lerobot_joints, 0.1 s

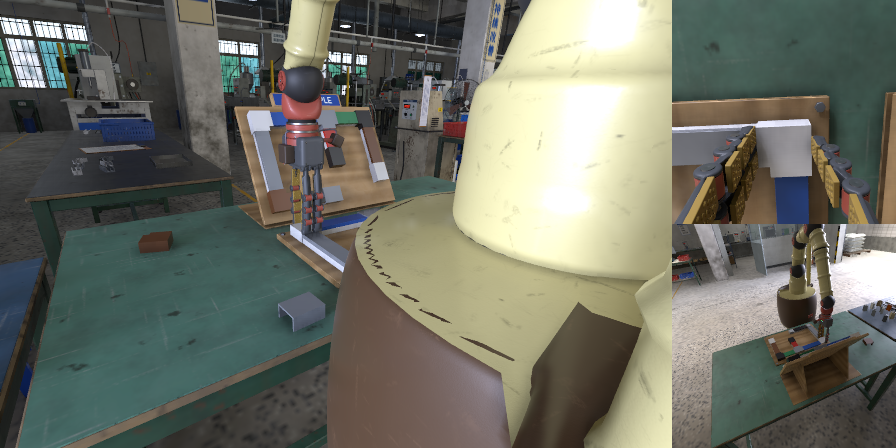R joints 21 18 42 93 -1 26 -95, 510 -182 55, 0 -1 -100, 97 -26 0, 53. Torso joints 287. Base. Camera 9 291 307, 61 -71 -36, -75 -66 2
{"j1.pos": 20.7, "j2.pos": 18.2, "j3.pos": 42.1, "j4.pos": 92.8, "j5.pos": -0.7, "j6.pos": 26.5, "j7.pos": -95.0, "grip.pos": 40, "t1.pos": 286.8, "forward.pos": 0.0, "left.pos": 0.0, "turn_left.pos": 0.0}

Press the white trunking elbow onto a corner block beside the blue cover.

{"j1.pos": 20.7, "j2.pos": 19.1, "j3.pos": 42.6, "j4.pos": 92.4, "j5.pos": -0.7, "j6.pos": 25.6, "j7.pos": -95.0, "grip.pos": 33, "t1.pos": 286.7, "forward.pos": 0.1, "left.pos": 0.1, "turn_left.pos": 0.0}
